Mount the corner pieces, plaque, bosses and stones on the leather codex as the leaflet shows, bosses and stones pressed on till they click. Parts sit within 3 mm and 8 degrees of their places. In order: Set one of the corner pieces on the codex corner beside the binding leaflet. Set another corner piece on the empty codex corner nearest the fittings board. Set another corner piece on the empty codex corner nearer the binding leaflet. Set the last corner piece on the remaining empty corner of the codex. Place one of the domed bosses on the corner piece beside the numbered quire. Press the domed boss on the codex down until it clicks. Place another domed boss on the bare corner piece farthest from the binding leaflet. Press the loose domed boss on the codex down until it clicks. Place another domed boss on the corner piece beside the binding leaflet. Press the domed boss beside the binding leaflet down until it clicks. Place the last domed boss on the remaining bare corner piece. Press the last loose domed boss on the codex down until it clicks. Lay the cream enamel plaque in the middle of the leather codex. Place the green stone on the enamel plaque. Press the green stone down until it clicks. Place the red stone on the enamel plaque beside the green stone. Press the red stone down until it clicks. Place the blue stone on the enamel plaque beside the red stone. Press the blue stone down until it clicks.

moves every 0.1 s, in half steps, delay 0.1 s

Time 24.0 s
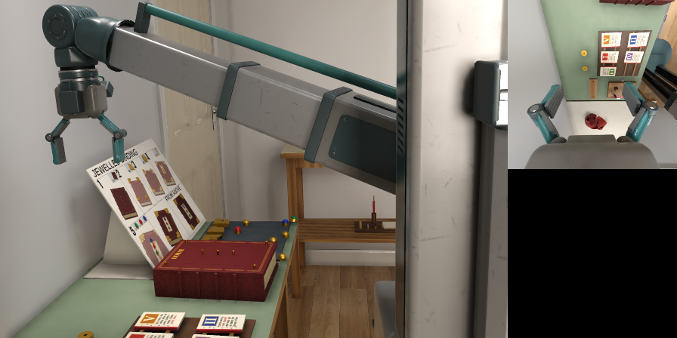C513 R424546475500600500599500487096e446498465

hold
R503506509500498500500
R509514525500494500500
R521526555500490500500
R531540583500486500500
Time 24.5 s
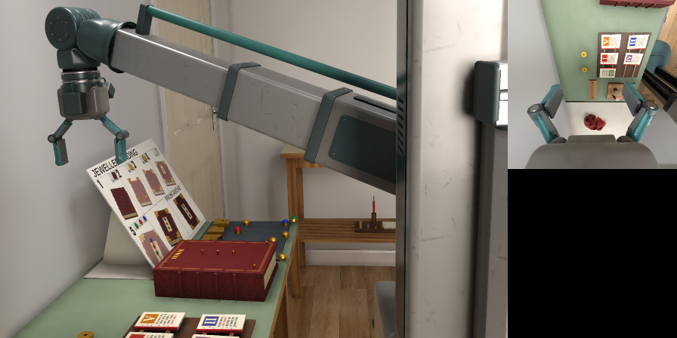C513 R425547477500600500599500489096e446498467

R540550606500482500500
R544554615500480500500
R544556618500480500500
R544556618500478500480
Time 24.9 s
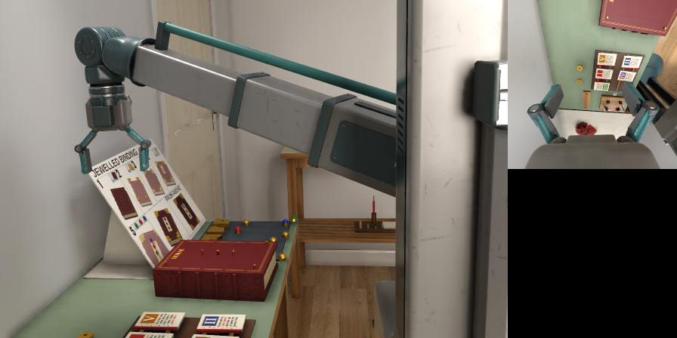C513 R431555494500600500600500499096e451505480

R543556620500476500500
R545556621502476501500
R546558619503476499500
R544560618503474499500
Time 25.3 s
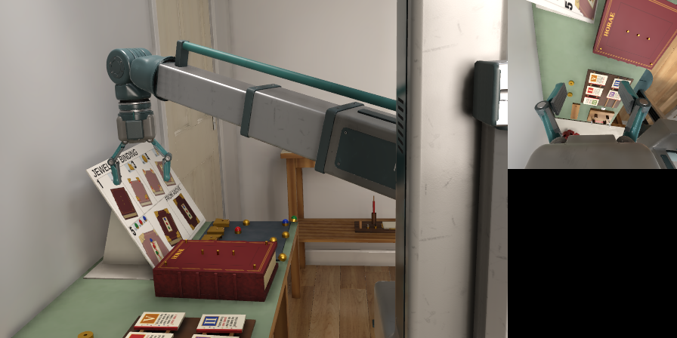C513 R439565515500600499599500512079e457513498

R544562615501474498500
R541564616500476500500
R542568614500478500500
R543570612502480501500
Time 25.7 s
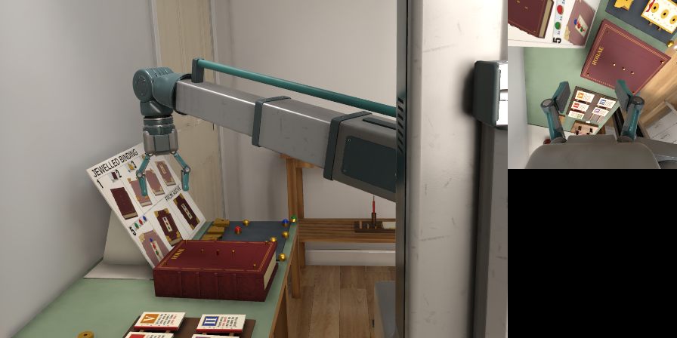C513 R446575534500600500596500527076e463522515

R542572610500480500500
R542574610500482500500
R539578608500482500500
R539584605503482499500
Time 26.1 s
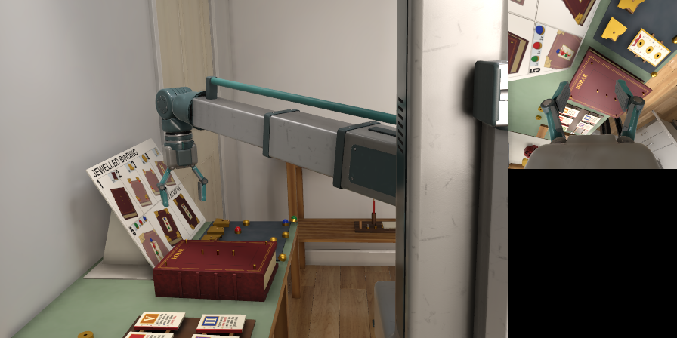C513 R453588553500600499593500537076e469532533

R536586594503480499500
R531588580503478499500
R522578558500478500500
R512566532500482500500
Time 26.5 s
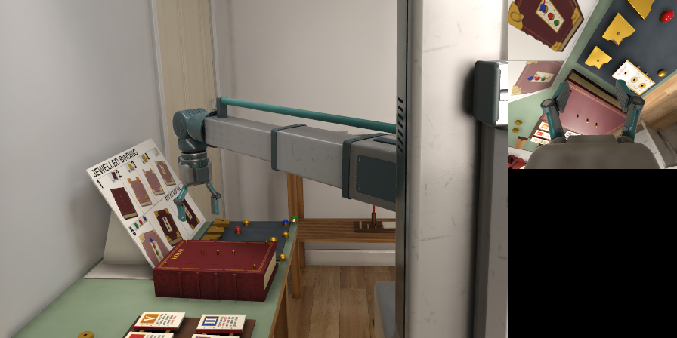C513 R459602568500600500588500548076e474545547

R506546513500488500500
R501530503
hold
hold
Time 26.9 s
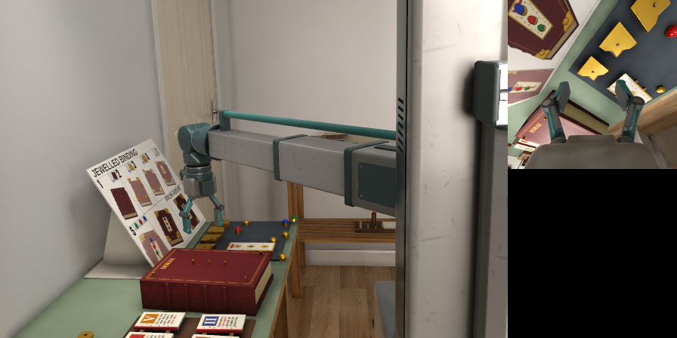C513 R460610571500600500584500554076e475553551

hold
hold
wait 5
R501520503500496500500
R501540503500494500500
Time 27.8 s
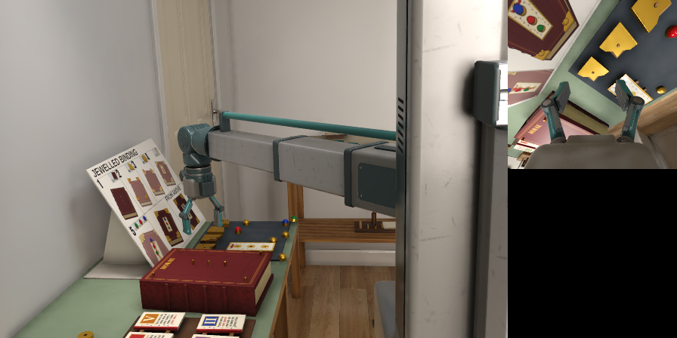C513 R460610571500600500584500554076e475554551

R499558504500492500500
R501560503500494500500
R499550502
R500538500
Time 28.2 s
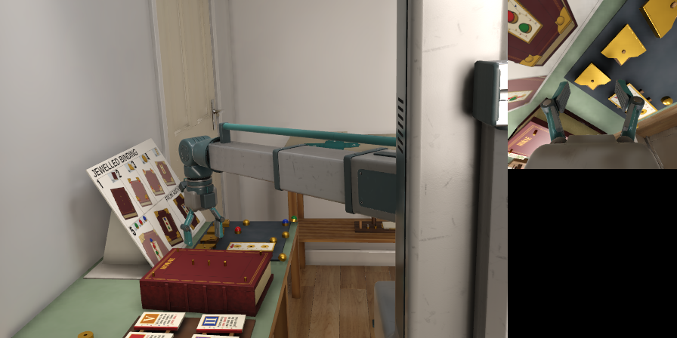C513 R460619572500600500582500557076e475560552

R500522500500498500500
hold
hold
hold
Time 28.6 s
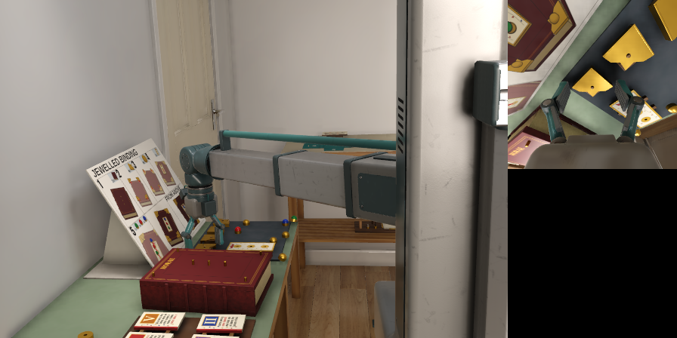C513 R460623572500600500581500558076e475565552

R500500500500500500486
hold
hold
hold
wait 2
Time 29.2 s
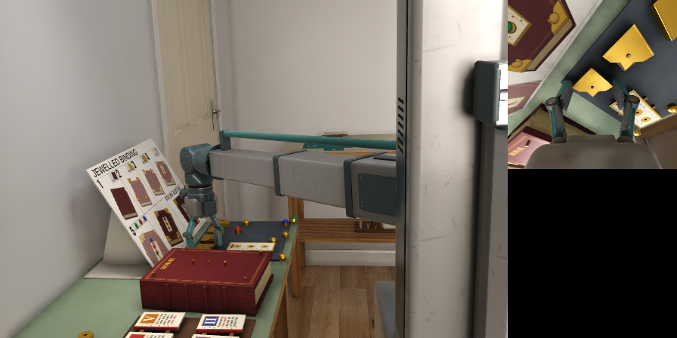C513 R460623572500600500581500558067e475565552

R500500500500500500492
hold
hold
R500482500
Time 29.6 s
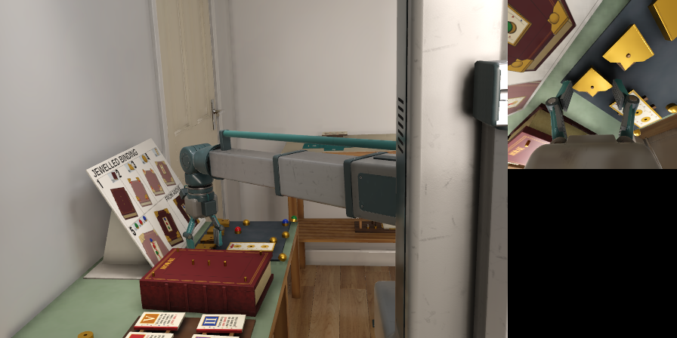C513 R460623572500600500581500558067e475565552

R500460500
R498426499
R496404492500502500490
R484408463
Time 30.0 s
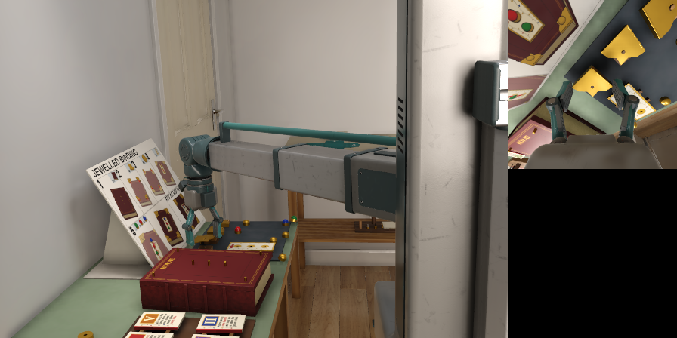C513 R460615572500600500581500558067e475560552

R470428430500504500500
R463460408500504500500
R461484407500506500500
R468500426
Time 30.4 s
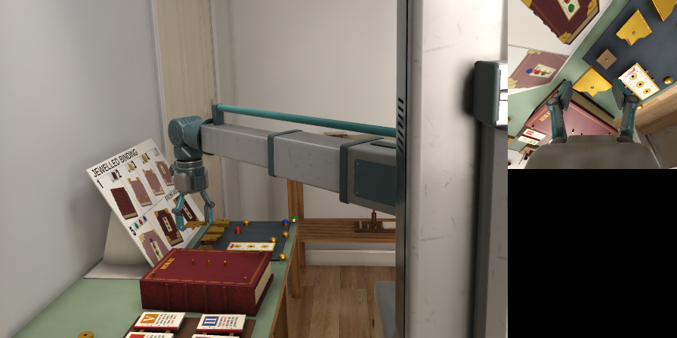C513 R455604561500600500582500557067e472548543

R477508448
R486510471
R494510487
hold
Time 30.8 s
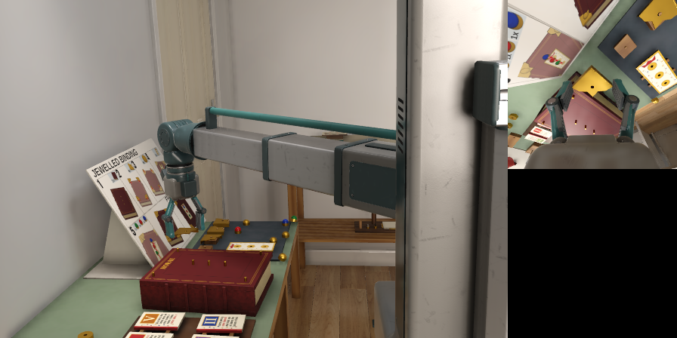C513 R451605552500600500583500555067e468549534

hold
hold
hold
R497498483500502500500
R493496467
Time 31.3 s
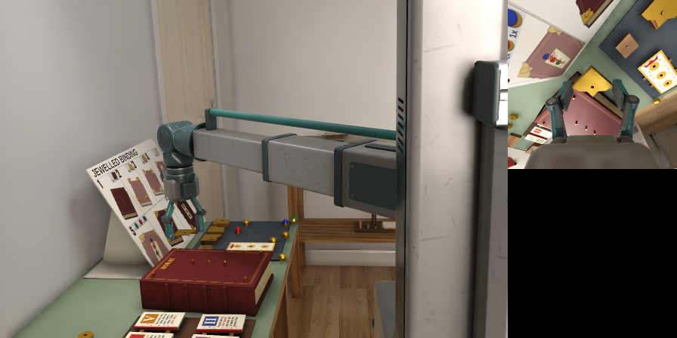C513 R451606552500600500583500555067e468549533

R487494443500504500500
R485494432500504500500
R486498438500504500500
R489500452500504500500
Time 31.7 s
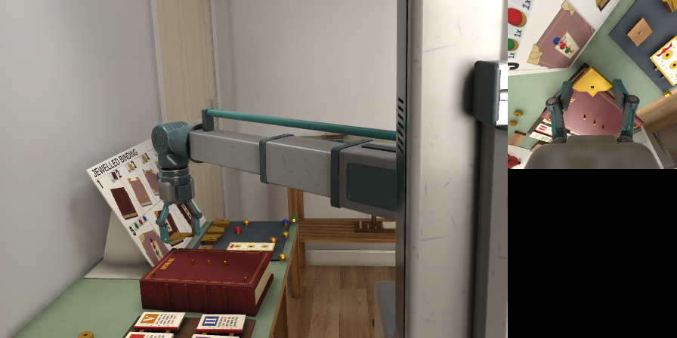C513 R449605543500600500584500553067e467549526

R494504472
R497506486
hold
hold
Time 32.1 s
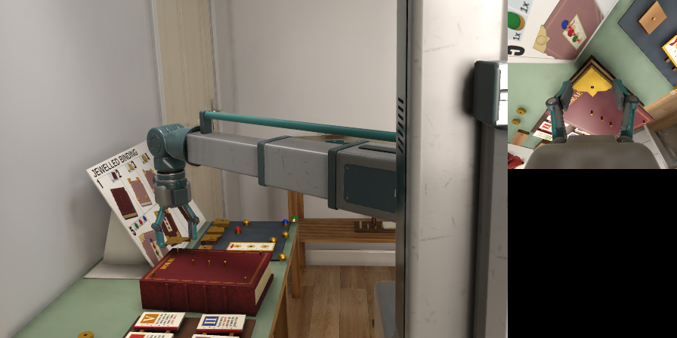C513 R448605538500600500585500552067e466549520

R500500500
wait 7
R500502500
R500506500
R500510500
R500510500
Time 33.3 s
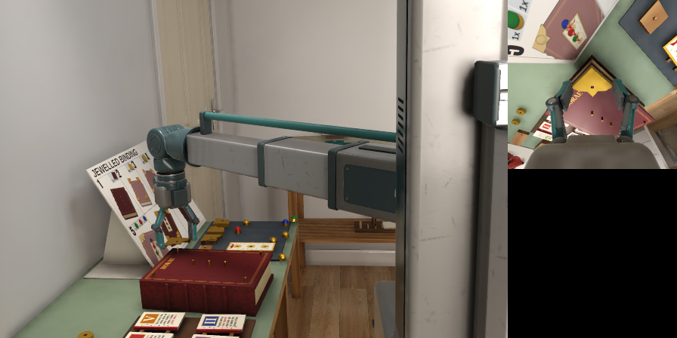C513 R448606538500600500585500552067e466550520

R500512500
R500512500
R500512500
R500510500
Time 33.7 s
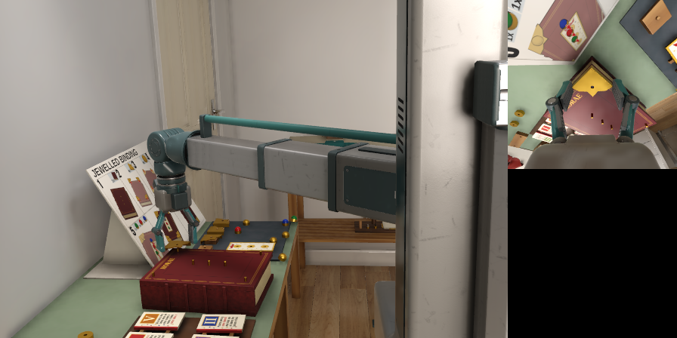C513 R448608538500600500585500552067e466551520

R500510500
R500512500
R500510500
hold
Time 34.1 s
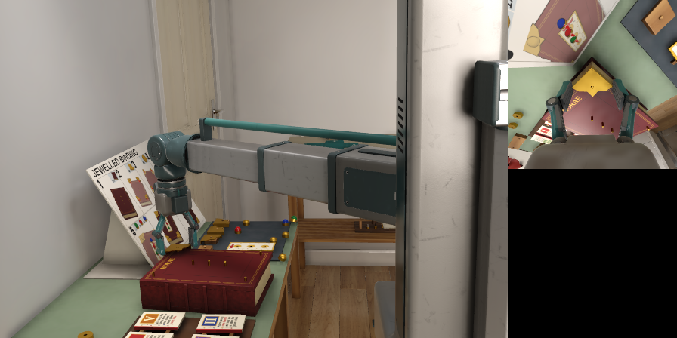C513 R448610538500600500585500552067e466553520

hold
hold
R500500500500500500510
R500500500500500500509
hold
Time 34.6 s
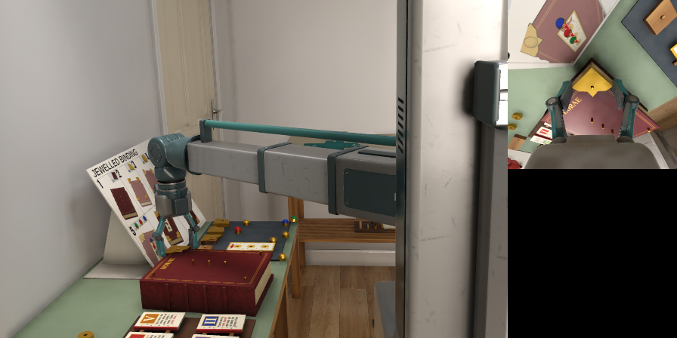C513 R448611538500600500585500552067e466554520

hold
hold
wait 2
R501486506
R504470515500498500500
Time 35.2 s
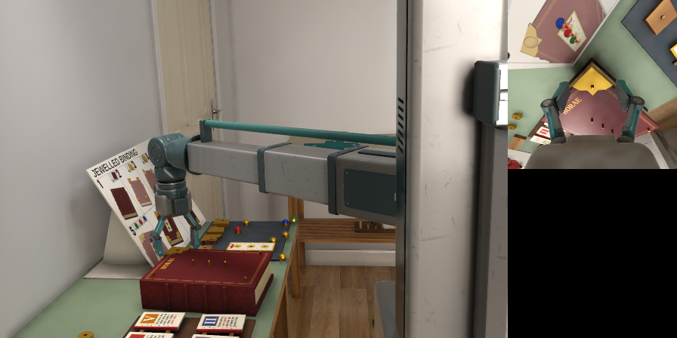C513 R448611538500600500585500552076e466554520

R513464545
R523468578500496500500
R530484606500496500500
R533498620500496500500
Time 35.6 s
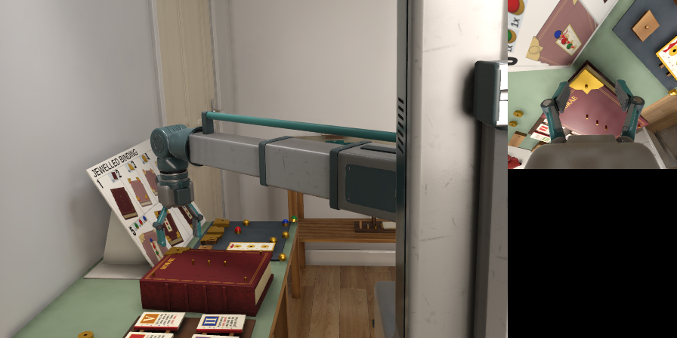C513 R450606544500600500585500553076e467549526

R537512625500496500500
R537522625500496500500
R535532624500496500500
R535536621501496498500
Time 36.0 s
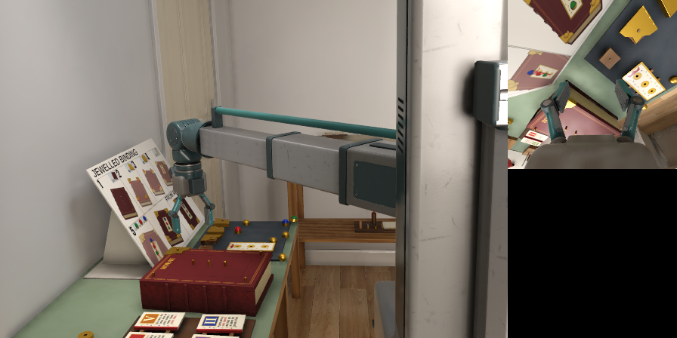C513 R456606564500600500583500555076e472550545

R532538610501496498500
R528538595501496498500
R521538569
R512534544502498501500
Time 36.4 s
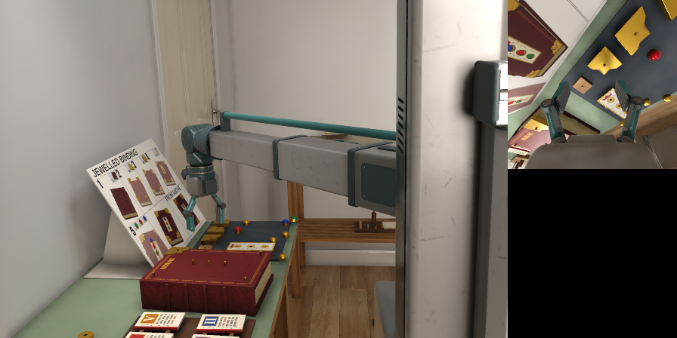C513 R461613583500600500582500557076e475556563

R507526522
R502516508
hold
hold
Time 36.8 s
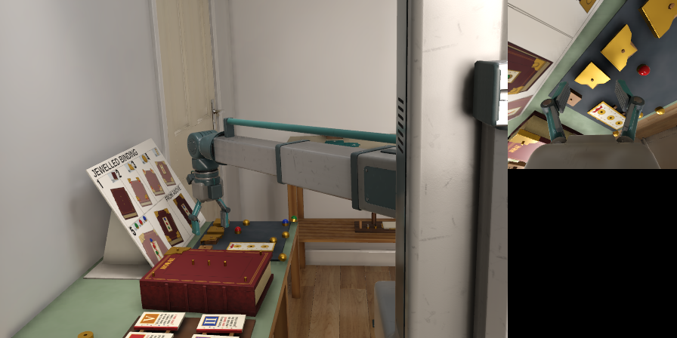C513 R463617589500600500582500558076e477560568

R500502500
hold
hold
R500512500
R500524500
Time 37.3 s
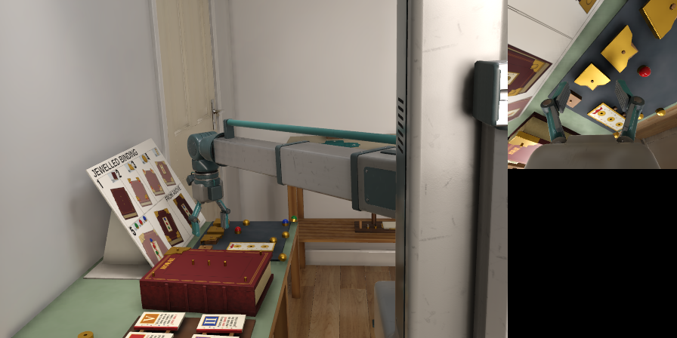C513 R463618589500600500582500558076e477560568

R500530500
R500526500
R500516500
R500506500500498500500
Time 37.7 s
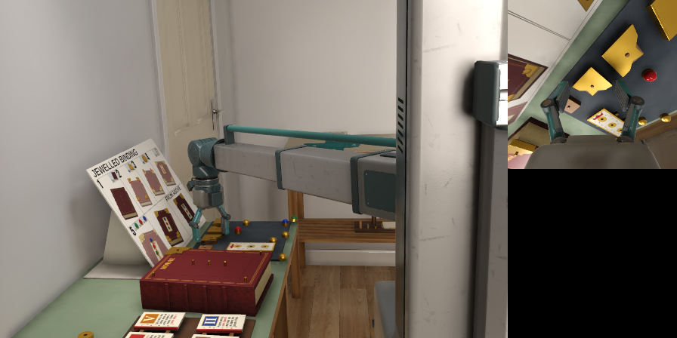C513 R463622589500600500582500558076e477564568

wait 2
R500500500
hold
R500500500500500500486
hold
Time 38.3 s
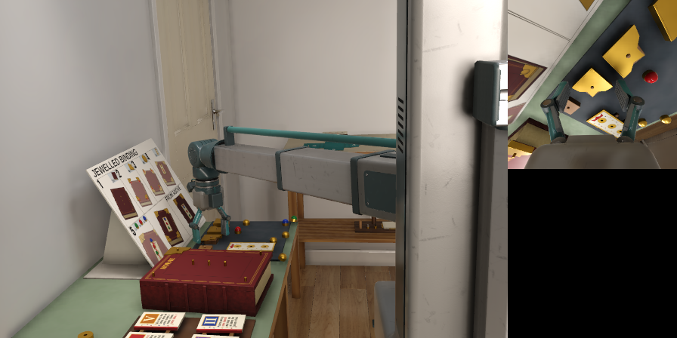C513 R463623589500600500581500559076e477565568

hold
hold
hold
hold
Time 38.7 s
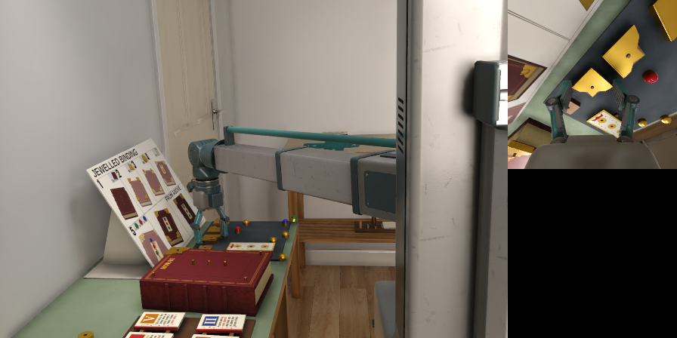C513 R463623589500600500581500559067e477565568

R500500500500500500492
hold
hold
R500486500500506500500
R503468495500514500490
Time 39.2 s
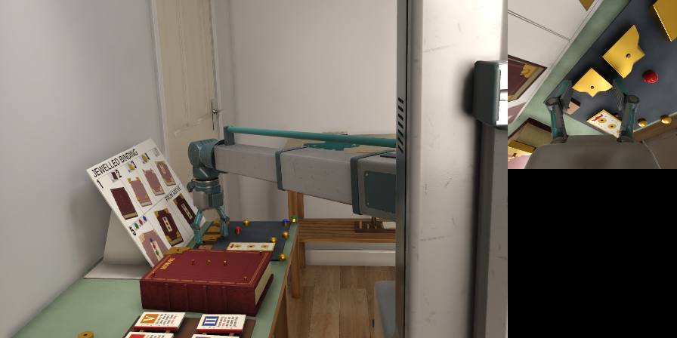C513 R463623589500600500581500559067e477565568

R511450476500536500500
R524444453500556500500
R538448424500570500500
R551456404500574500500
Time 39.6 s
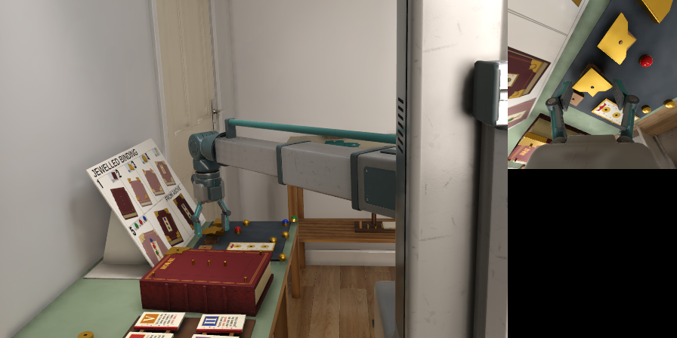C513 R464616586500600500590500544067e478559565

R559462390500576500500
R561466387498578499500
R561468387498580499500
R561470387498582499500
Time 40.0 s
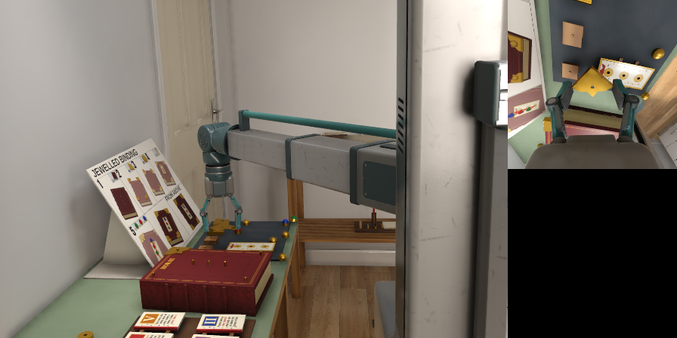C513 R473609569500600501600500502067e487553548

R561474387500582500500
R560480384500580500500
R560488384500578500500
R560492384499574502500
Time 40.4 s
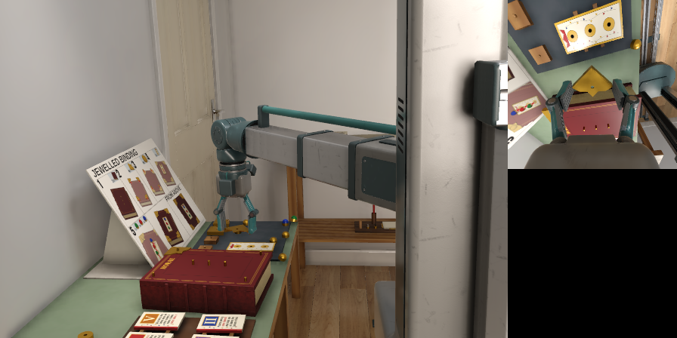C513 R484605550500600500590500456067e498549529

R556498393499568502500
R550500406500560500500
R534504434498548499500
R521506461498534499500
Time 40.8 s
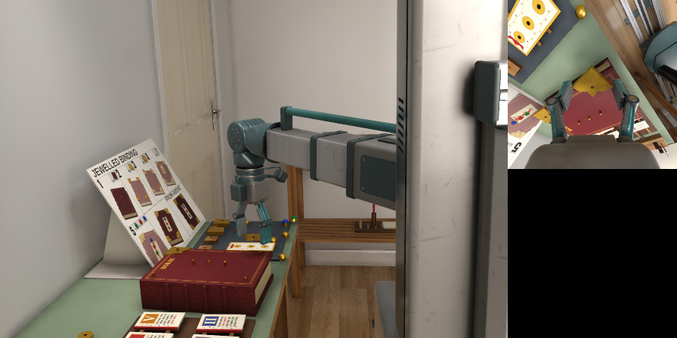C513 R493604532500600500565501424067e508548511

R509508482500520500500
R504508493
R501506498500502500500
hold
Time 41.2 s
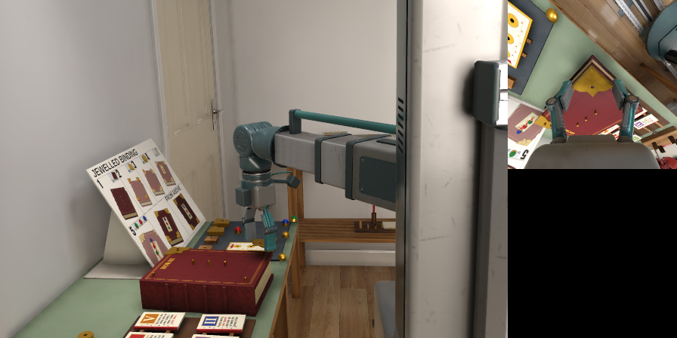C513 R496605526500600500553500415067e511549506

hold
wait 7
R500502500
R500506500
R500508500
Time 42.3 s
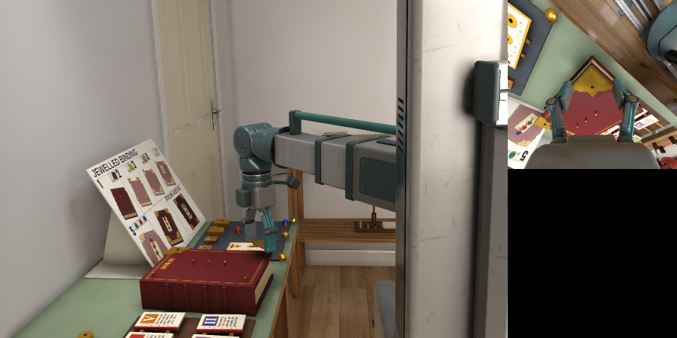C513 R496606526500600500553500415067e511550506

R500510500
R500512500
R500512500
R501512498
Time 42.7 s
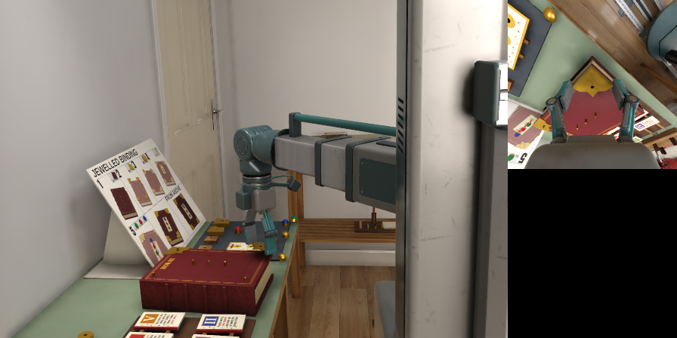C513 R496607527500600500553500415067e511551506

R501512498
R500512500
R500512500
R500510500
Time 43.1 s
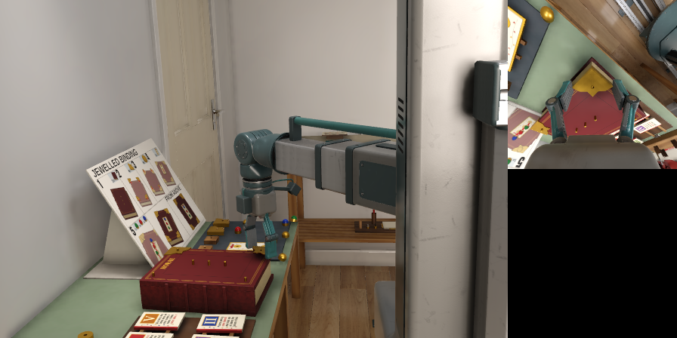C513 R496609526500600500553500415067e511553506

hold
hold
hold
R500500500500502500510
R500500500500502500509
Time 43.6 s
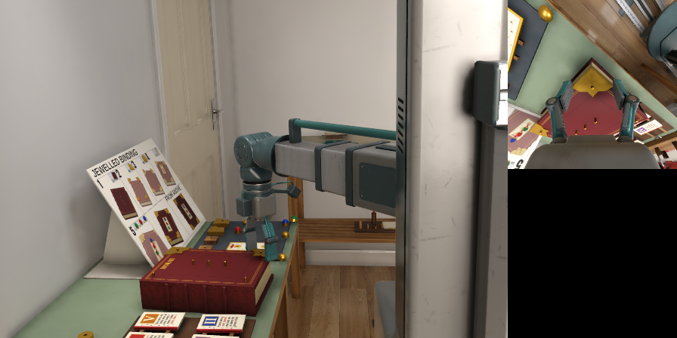C513 R496611526500600500553500415067e511554506

hold
hold
R500498500500498500500
R499490502500492500500
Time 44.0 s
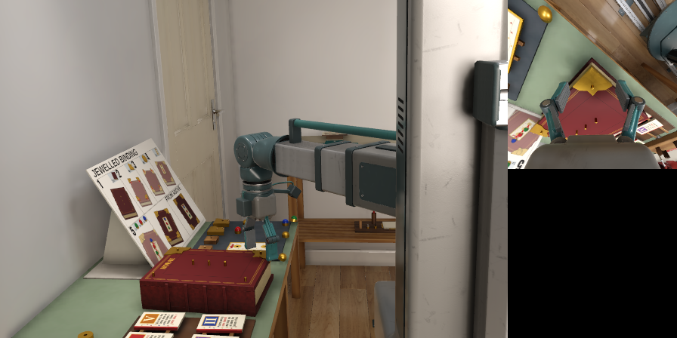C513 R496611526500600500552500415077e511554506

R499480504500482500500
R496472517500462500500
R491468532500442500500
R483474558500428500500
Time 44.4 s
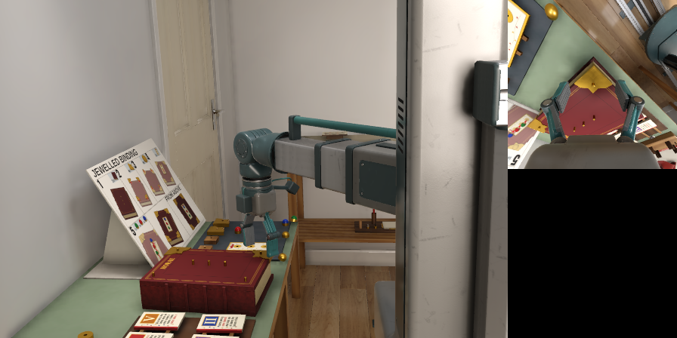C513 R496608527500600500560500420076e511552507

R477484581500422500500
R474492593500420500500
R473498595500418500500
R474502593500418500500
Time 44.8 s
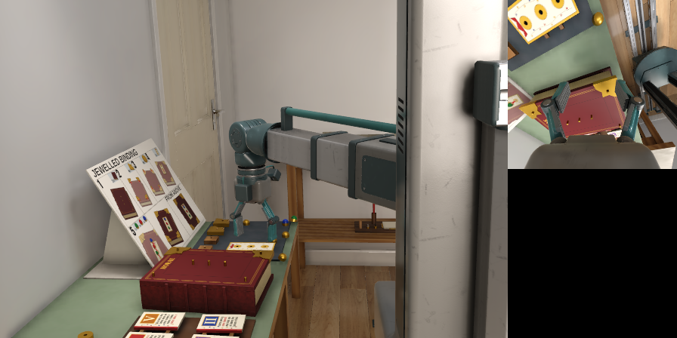C513 R493605539500600500588500452076e507549518

R474504593500418500500
R474506593500418500500
R474508590500418500500
R474512590502418501500
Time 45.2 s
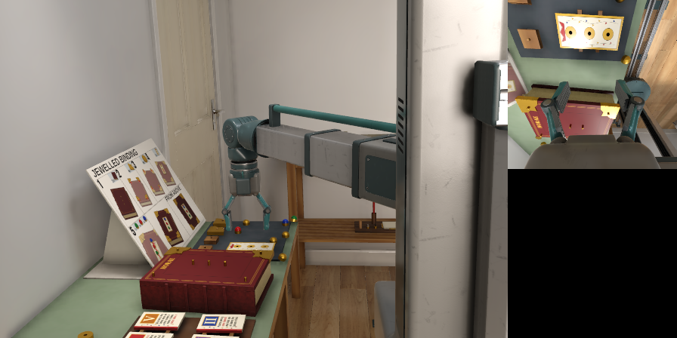C513 R488605554500600499600500498076e502549534

R475512592502418501500
R475512592502418501500
R475512592500418500500
R474512590500418500500
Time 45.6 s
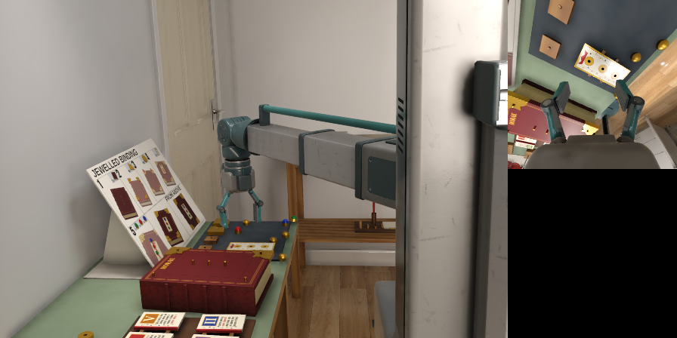C513 R484607570500600500590500544076e497551549

R474512590500416500500
R474512590500416500500
R475512592502418501500
R475512592502418501500
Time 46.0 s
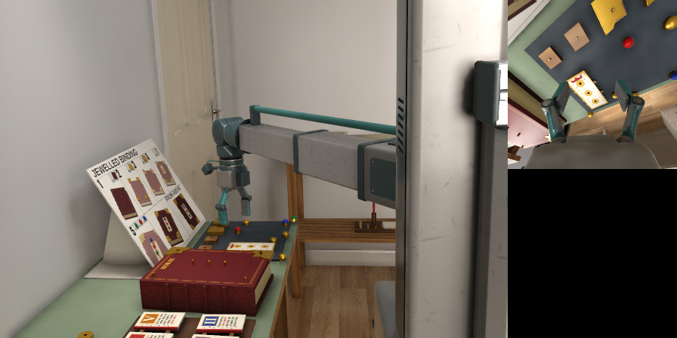C513 R479609585500600499559501581076e492552564

R475512592502418501500
R474512590501418498500
R474512590501418498500
R472514597500418500500
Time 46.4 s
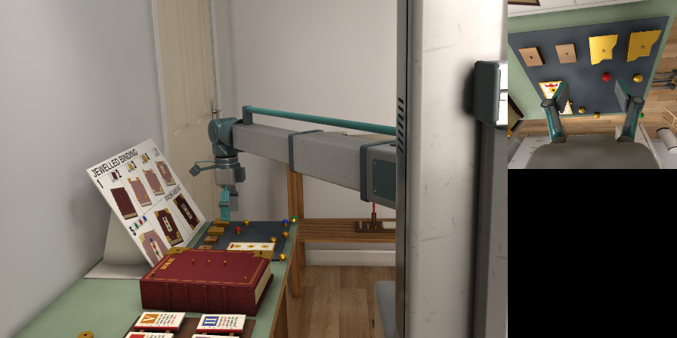C513 R475611600500600500516500599076e488554579

R471516601500420500500
R474518593502424501500
R480520578502430501500
R487520552502446501500
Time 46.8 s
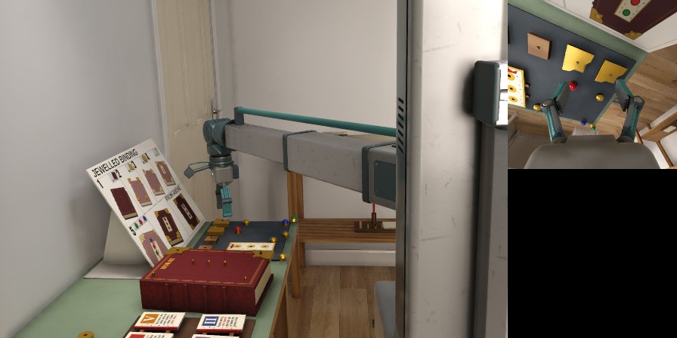C513 R470613617500600500470500595076e482556595

R492520531500464500500
R496518514500482500500
R497514505500492500500
R500508500
